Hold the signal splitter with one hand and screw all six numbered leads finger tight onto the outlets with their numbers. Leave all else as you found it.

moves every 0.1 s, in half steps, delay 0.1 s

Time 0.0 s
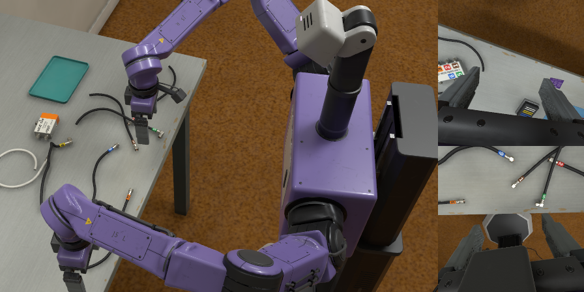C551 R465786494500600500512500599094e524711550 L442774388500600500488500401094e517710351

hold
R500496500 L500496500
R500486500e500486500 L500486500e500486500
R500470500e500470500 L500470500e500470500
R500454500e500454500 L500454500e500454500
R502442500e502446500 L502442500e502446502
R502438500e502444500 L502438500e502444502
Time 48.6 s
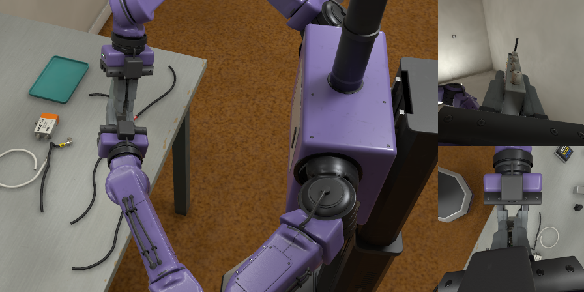C551 R458730457485591462407474474010e513688546 L453738469481501598405474482024e504731341

R494496500468620491500e550440508
R494496502468620493500
R494496502468622493500e551422466
R494496504468622493500
R494498506468622491500
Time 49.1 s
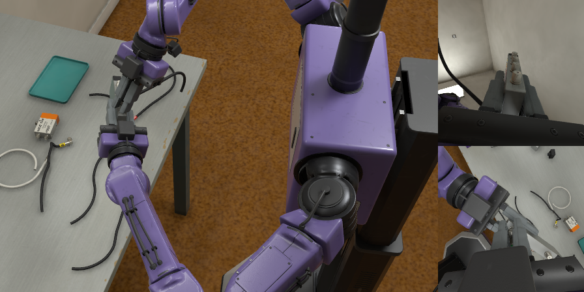C551 R457729457456584468424484563010e524674547 L453738469481500598405474482024e504732341

R496498506470616493500e552422408
R498498506478582495500
R498498504488542499500
hold
hold
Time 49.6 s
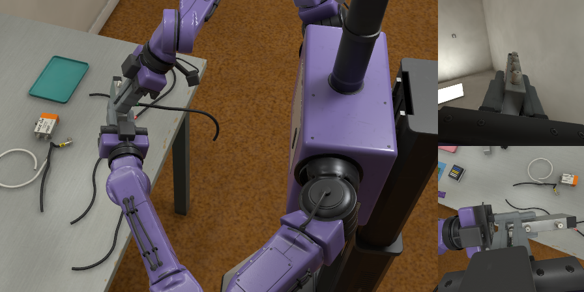C551 R456729458444582487477500597010e533661532 L454738468481500598405474481024e504732341

hold
hold
R502498494510458504510
R504500492522416505507
R504502496528386507500e448580592
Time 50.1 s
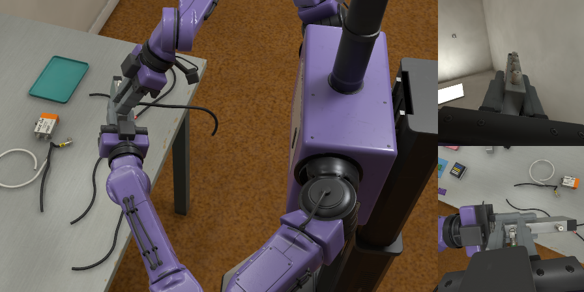C551 R456729457446582483466497594020e532661533 L454738468481500598405474481024e504732341

R502502500530378509500
R504502500530378509500e443594565
R506502496532378509500
R508502494532378509500
R508502498530378509500e448564494
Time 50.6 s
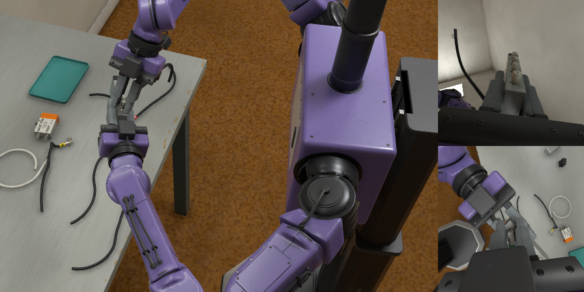C551 R457729457468587462407477528017e521679548 L454738469481500598405474481024e504732341

R508502500530378507500e449556476
R508502504530378507500e450544460
R508502504532378507500e456532446
R508502504532378509500e459522438
R508502504532378509500e465516431
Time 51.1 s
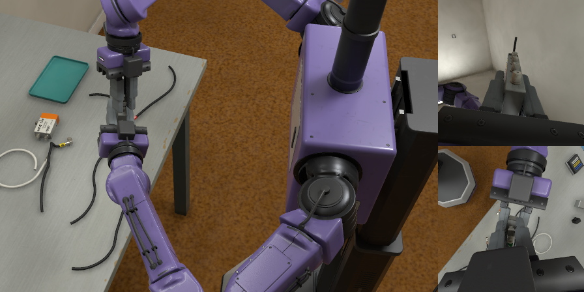C551 R459730458498595468425477438017e510690543 L453738469481500598405474481024e504732341

R506502504530378509500e471510429
R504502506532378507500
R500500508530384507500
R500500506522418505500
hold
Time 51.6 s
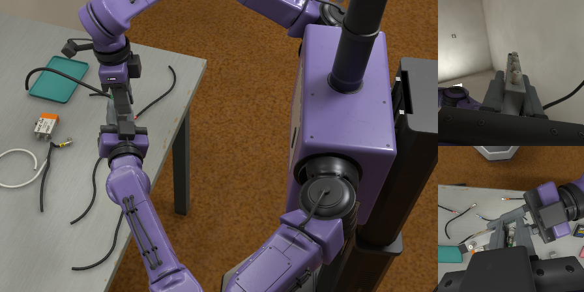C551 R459730459510599495506495400017e504692528 L453738469481500598405474481024e504732341

hold
hold
hold
hold
hold
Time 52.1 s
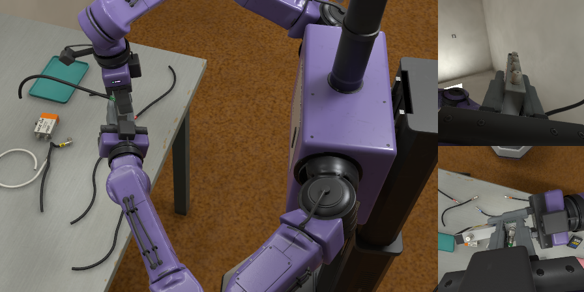C551 R459730459509600499516498401017e504692525 L454738469481500598405474481024e504732341

hold
R502500496490540498482e503504522
R502500494478582495500
R500498494470612493500
R498498494468620493500e523494571
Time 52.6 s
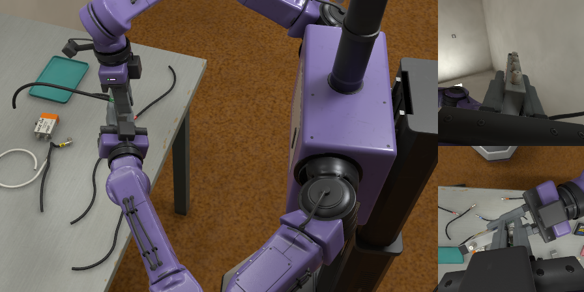C551 R459730458509599489487490401012e504692528 L453738469481500598405474481024e504732341

R498496494468622493500
R498496492468622491500
R496496492468620491500e539480562
R494496494468620491500e540476552
R494496496468620491500
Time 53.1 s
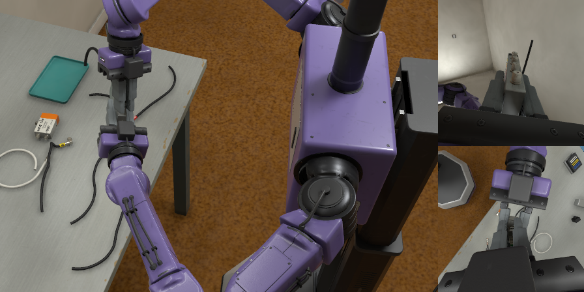C551 R458730457491593464414475456011e511689543 L453738469481500598405474482024e504732341

R492496500468622491500
R492496500468622491500e550440510
R494496502468622493500e550430490
R494496504468620493500
R494498504468620493500
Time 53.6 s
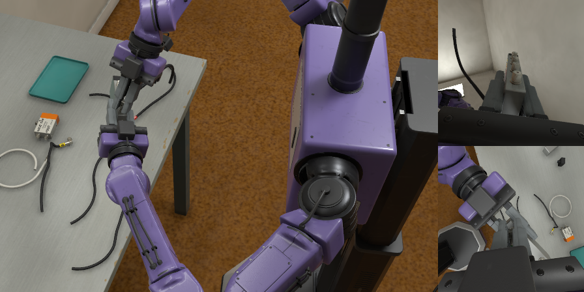C551 R457729457461585465414480548010e521679548 L454738469481500598405474482024e504732341

R496498506468622491500e556412419
R496498506470616491500
R498498506478582495500
R498498502488542499500
R500500502
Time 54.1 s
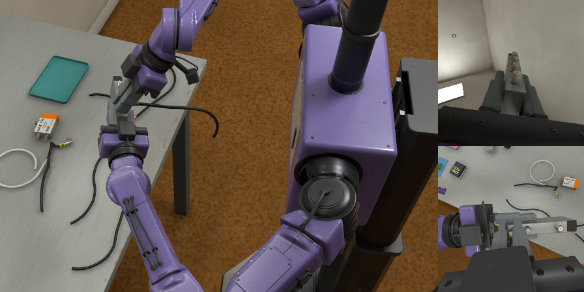C551 R456729458444582487476500597010e533660531 L454738468481500598405474481024e504732341

hold
hold
hold
hold
hold
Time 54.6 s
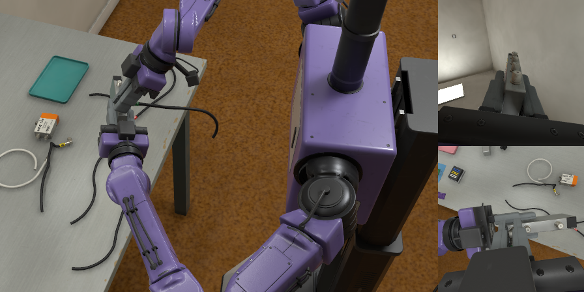C551 R456729458444582487477500597010e533660531 L454738469481500598405474481024e504732341

hold
hold
R502500496510458502510e478528541
R504500492522418505506
R504500492528388507500e444582595
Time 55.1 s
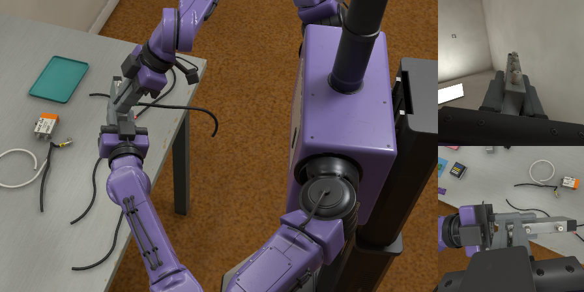C551 R456729457446582483465497594020e533661532 L454738468481500598405474481024e504732341

R502502498530380509500e444590585
R504502500530378507500
R506502498532378509500e448584538
R508502496532378509500
R508502498530378509500
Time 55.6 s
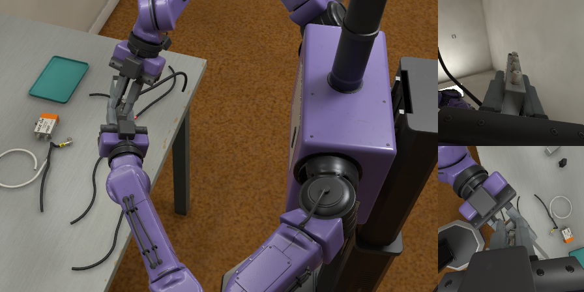C551 R457729457468587462407477528016e521679548 L454738469481500598405474481024e504732341

R508502500530378507500e451554476
R508502502530378507500e450544460
R508502502532376509500e454534446
R508502504532376509500e459522436
R506502504532378509500e465516429
